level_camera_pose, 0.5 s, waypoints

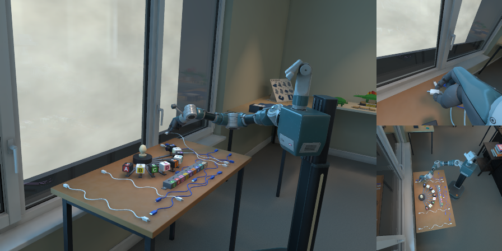R -80 585 1970, -48 87 -3, -15 -5 99, 0, tips 15 36 124, 19 57 126, 6 45 63, -10 43 56, -22 42 51. Base. Camera 714, 2 26 96, 100 -7 0
R480646743452587497485495599000t500500500i500500500m500500500r500500500l500500500 B500500500

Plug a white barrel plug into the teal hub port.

R491639734466592478439496579000t505521492i501480491m500500501
